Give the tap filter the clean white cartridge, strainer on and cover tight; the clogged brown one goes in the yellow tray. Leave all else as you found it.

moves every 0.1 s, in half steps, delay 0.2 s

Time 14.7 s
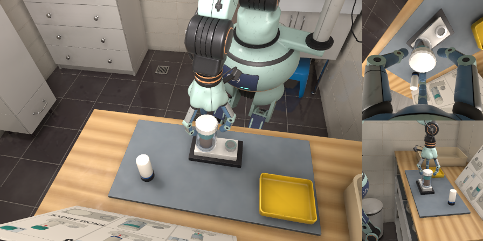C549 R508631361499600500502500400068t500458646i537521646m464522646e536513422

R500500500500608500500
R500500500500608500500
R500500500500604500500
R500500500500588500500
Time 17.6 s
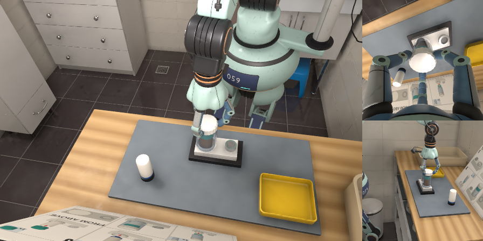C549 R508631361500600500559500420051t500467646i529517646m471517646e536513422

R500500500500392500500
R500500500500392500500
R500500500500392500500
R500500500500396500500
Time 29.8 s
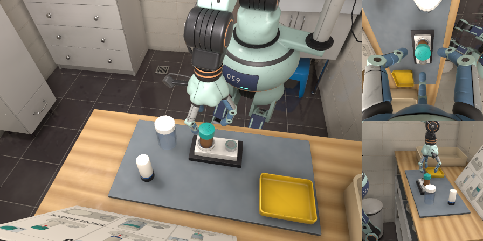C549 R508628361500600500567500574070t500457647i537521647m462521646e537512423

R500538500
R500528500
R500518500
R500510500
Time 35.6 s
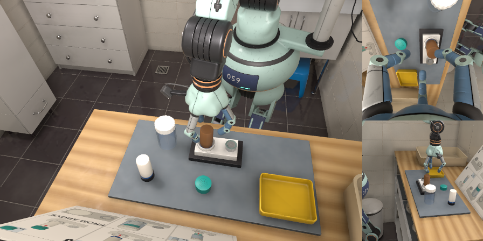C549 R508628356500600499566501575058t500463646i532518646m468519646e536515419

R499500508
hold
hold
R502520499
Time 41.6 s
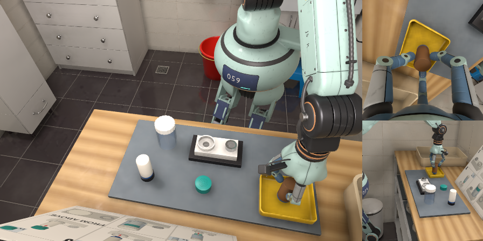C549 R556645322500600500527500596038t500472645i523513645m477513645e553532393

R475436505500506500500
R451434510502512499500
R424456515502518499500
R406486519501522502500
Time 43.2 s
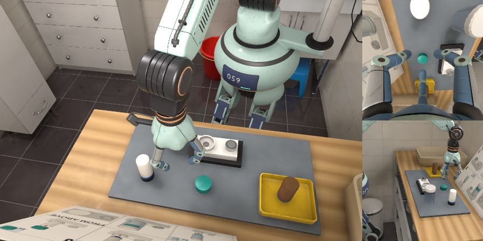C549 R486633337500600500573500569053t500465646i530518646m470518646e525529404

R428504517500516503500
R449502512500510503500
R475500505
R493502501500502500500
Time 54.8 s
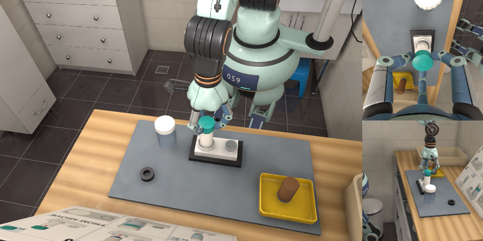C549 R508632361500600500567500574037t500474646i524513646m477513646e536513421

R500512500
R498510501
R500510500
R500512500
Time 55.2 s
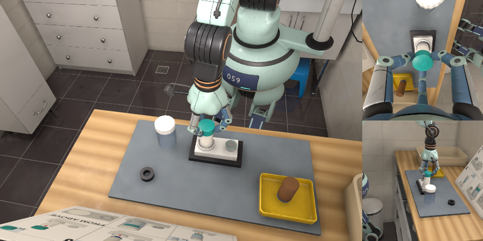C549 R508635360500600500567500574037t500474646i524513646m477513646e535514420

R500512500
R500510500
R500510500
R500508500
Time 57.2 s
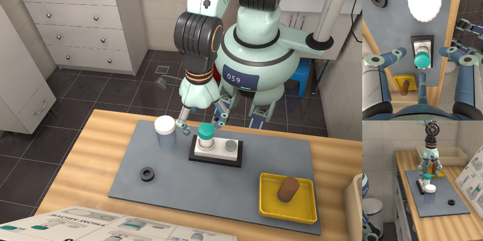C549 R502629363500600500572500569075t500454646i540523646m460523647e534513423

R426508524501520502500
R443506517501516502500
R459504511501510502500
R480504507500506500500
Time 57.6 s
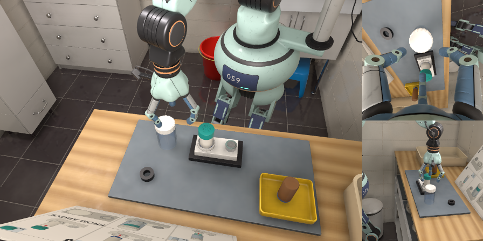C549 R485630368501600500582500557076t500454646i540523646m460523647e527515423

hold
hold
hold
hold
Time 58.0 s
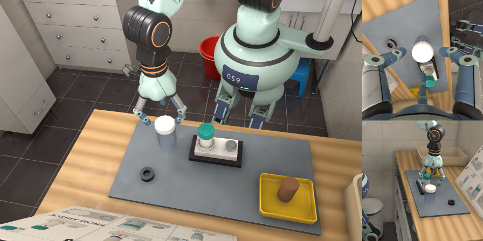C549 R479631370501600500585500552076t500454646i540523646m460523647e525516423

R502518499
R502536499
R502540499
R500536500
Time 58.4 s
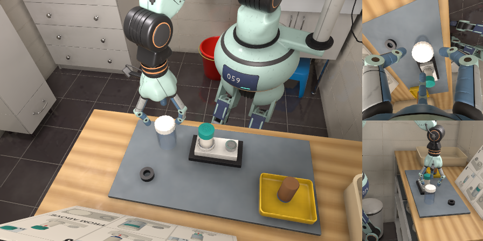C549 R479632370500600500585500552076t500454646i540523646m460523647e524517422

R501528502
R501518502
R500508500
hold
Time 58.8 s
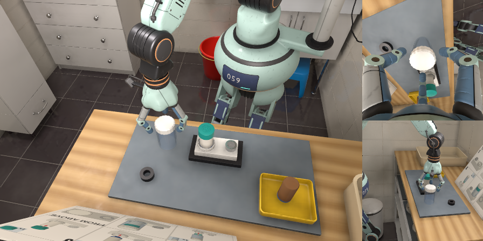C549 R480640370501600500585500552076t500454646i540523646m460523647e522520419

hold
R500500500
Rt500506500i495497500m505497500
Rt500512500i490494500m510494500
Rt500512500i490494500m510494500
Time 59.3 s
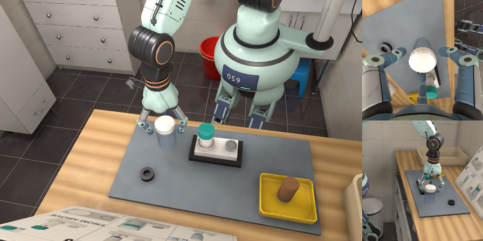C549 R480641370500600500585500552075t500454646i540523646m460523647e521520419

Rt500503500i497498500m503498500
Rt500506498i491495497m510494497
Rt500517494i478487491m523487490
Rt500528488i466480482m534480481
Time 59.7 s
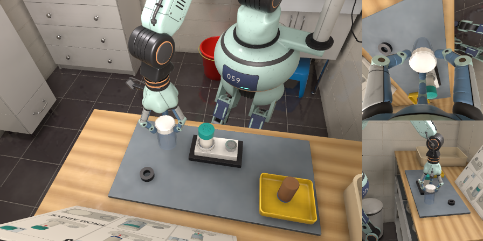C549 R480641370500600500585500552056t500464646i532518646m469518647e522520419

Rt500528488i466480481m534481481
R500496500
R500476500500498500500
R500450500
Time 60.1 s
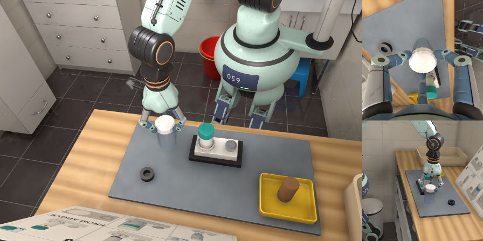C549 R480641370500600500585500552050t500467645i529517645m471516646e521520419

R501422502500498500500
R503404500
R513398497500494500500
R529406491502490499500
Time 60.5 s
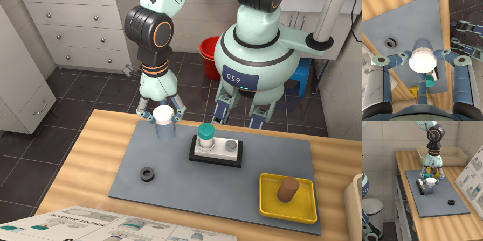C549 R480628370500600499585500553050t500467645i529517645m471516646e525516423

R558436482502484499500
R586464474500478500500
R596488471500476500500
R592498472502476499500
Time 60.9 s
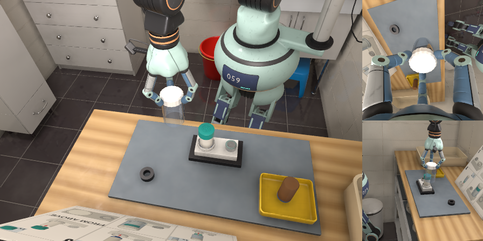C549 R489611367500600500579500561050t500467645i529517645m471516645e533510430

R571508479502480499500
R544516486500488500500
R520512493499494498500
hold
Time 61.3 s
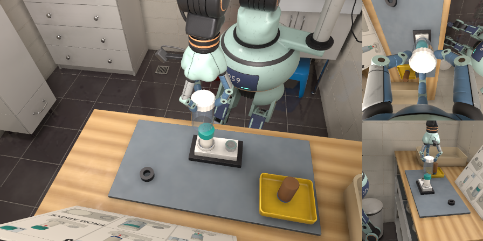C549 R506610362500600500569500572050t500467645i529517645m471516645e540508431

hold
hold
R504522499
R507546499
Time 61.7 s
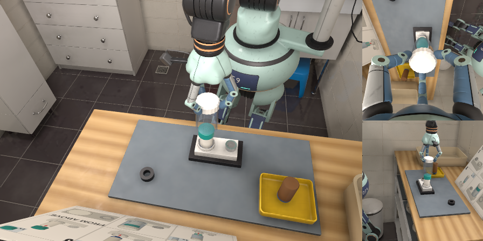C549 R508612361500600500567500574050t500467645i529517645m471516645e540508430

R504558499
R502558499
R500556500
R500544500
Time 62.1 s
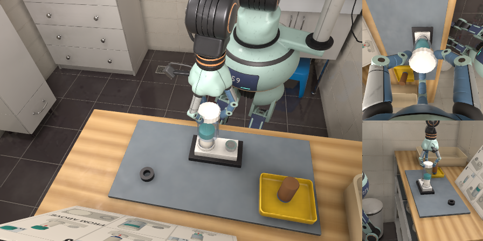C549 R509622361500600500567500574050t500467645i529517645m471516645e539509427

R500532500
R500520500
R500510500
R498510501
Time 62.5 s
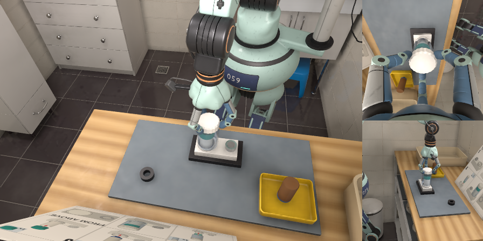C549 R509630361500600500567500574050t500467645i529517645m471516645e537512422

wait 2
R500500500
R498492501
R496490501
hold
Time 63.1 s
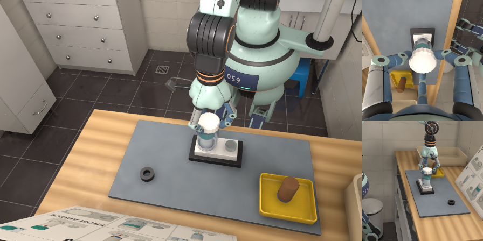C549 R510630361500600500567500574050t500467645i529517645m471516646e537512422

R497498500i468479482
hold
hold
hold
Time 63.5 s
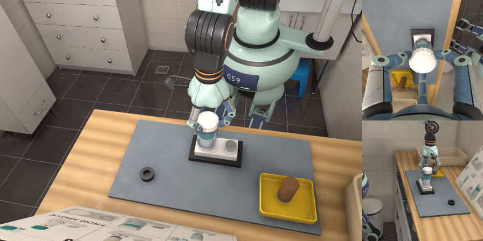C549 R509629361500600500567500574050t500467645i529517645m471516646e537512423

R500506500
R500512500
R500514500
R500510500
hold
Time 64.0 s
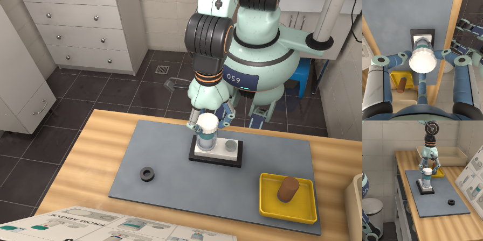C549 R509631361500600500567500574050t500467645i529517645m471516646e537512422

hold
R501502502500528500500
R500502500500560500500
R500502500500586500500
R500502500500606500500
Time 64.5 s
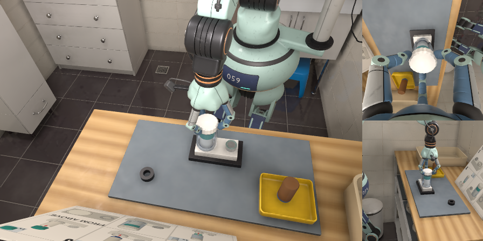C549 R509631361500600500573500568050t500467645i530517645m471516645e536513422

R500502500500614500500
R500502500503616500500
R500502500502616499500
R500502500500614500500
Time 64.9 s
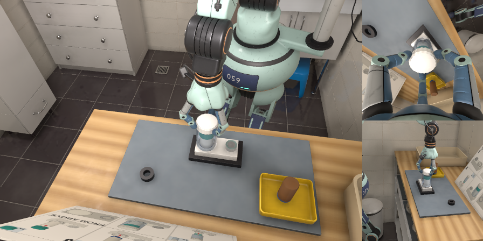C549 R508631361500600499600500501050t500467645i530517645m471516645e536513422

R500502500501614502500
R500502500500614500500
R500502500500614500500
R500502500500614500500
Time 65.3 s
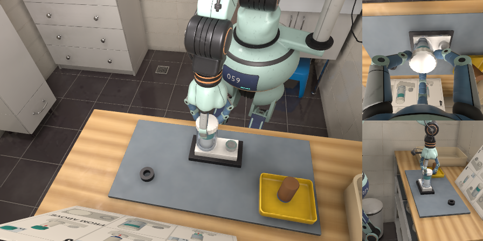C549 R508632361500600500565500424050t500467645i530516645m472517645e536513421

R500502500502614499500
R500502500502612499500
R500502500500612500500i466480481m532481482
R501502502500614500500
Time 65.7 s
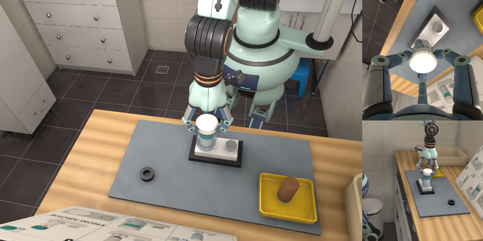C549 R508632361500600500484500401050t500467645i530516645m472517645e536513422

R500502500500614500500
R500502500502614499500
R500502500502612499500
R500502500500614500500
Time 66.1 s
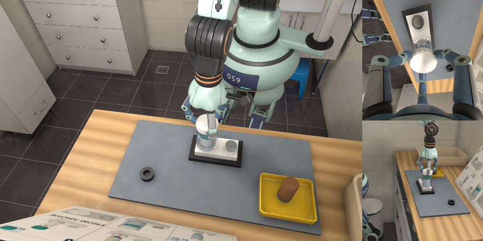C549 R509632361500600500415500448050t500467645i530517645m472516645e536513422

R501502502500614500500
R501502502500614500500
R500502500502614499500
R502502499502612499500
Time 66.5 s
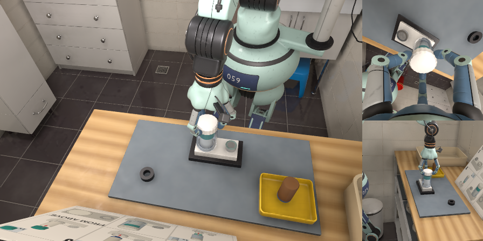C549 R509632361500600500405500531050t500467645i530517645m472516645e536513422

R502502499500616500500
R500502500500610500500
R500502500500594500500
R500502500500572500500
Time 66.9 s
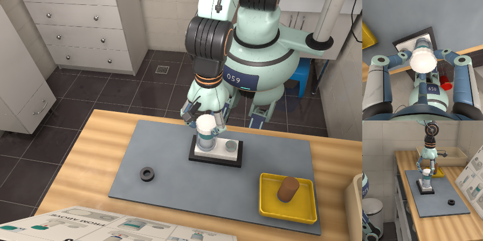C549 R509632361500600500462500593050t500467645i530517645m472516645e536513421

R500502500500540500500
hold
hold
R501502502500498500500t500521492i473485487m525485488
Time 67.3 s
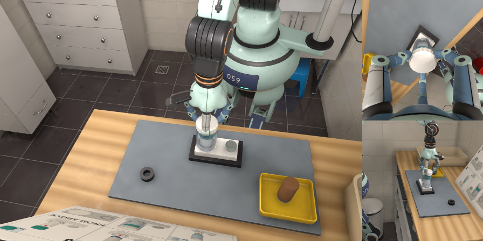C549 R509632361500600500516500599050t500467645i530517645m471516645e536513421

R501502502500496500500t500507498i490494497m509494497
R500502500500494500500t500499500i501500500m499500500
R502502499500488500500t500497500i503501500m498502500
R500502500500466500500t500496500i504502500m497503500
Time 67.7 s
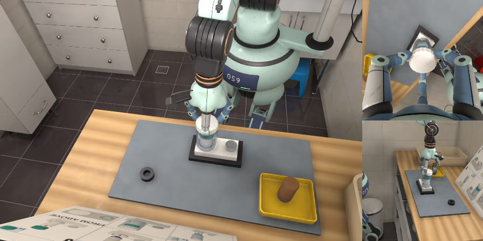C549 R509632361500600500516500599051t500466645i530517645m471516645e536513421

R500500500500442500500t500494501i505503501m494505501
R500498500500418500500
R500498500500400500500
R498498501500394500500
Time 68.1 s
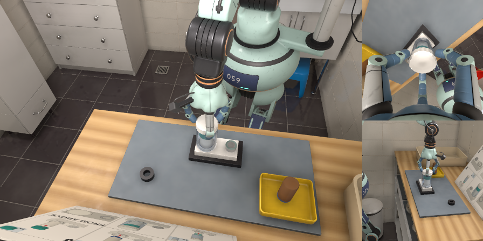C549 R509632361500600500491500600061t500461646i534519646m467519646e536513421

R497496500499396498500
R499498498499394498500
R500500500500392500500
R500500500500392500500
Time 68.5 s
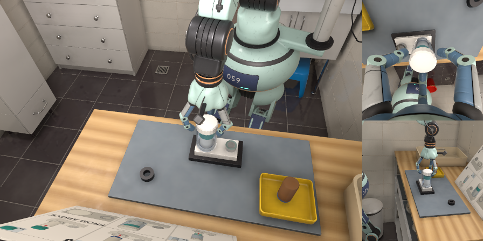C549 R509632361500600500424500565067t500458646i536521646m464521646e536513422

R500500500500392500500
R500500500500392500500
R500500500500394500500
R500500500500394500500
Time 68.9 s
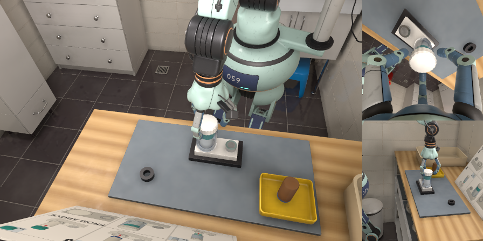C549 R509632361500600500401500489067t500458646i536521646m464521646e536513422

R500500500500392500500
R500500500500394500500
R500500500500394500500
R500500500500394500500
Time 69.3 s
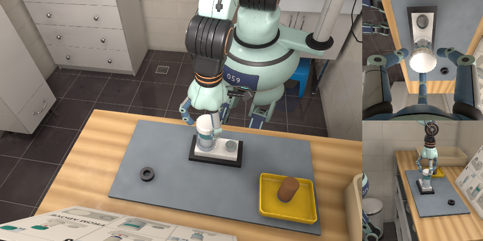C549 R509632361500600500440500420067t500458646i536521646m464521646e536513422

R500500500500394500500
R500500500500410500500
R500500500500432500500
R500500500500462500500
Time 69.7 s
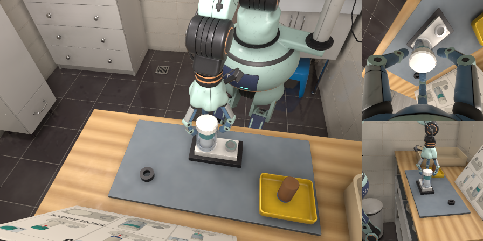C549 R509632361500600500516500401067t500458646i536521646m464521646e536513422

hold
hold
Rt500504500i496498500m505497500
R500500500500504500500m508495500
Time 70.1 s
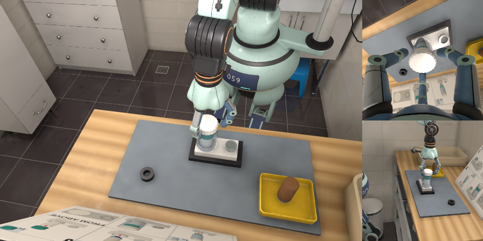C549 R509632361500600500547500412067t500458646i536521646m464521646e536513422

Rt500504500i496498500m504497500
R500500500500504500500t500504500i496498500m504497500
R500500500500504500500t500504500i496498500m499500500
R500500500500510500500t500504500i496498500m499500500
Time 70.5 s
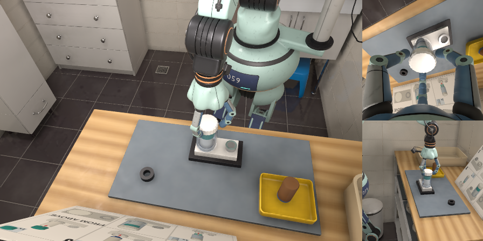C549 R509632361500600500545500411058t500462646i533519647m469518647e536513422

R500500500500532500500t500510497i487493496m514492495
R500500500500556500500t500521492i474485488m528484487
R500500500500580500500t500529487i464480479m536479479
R500500500500598500500t500527489i466482481m534480482
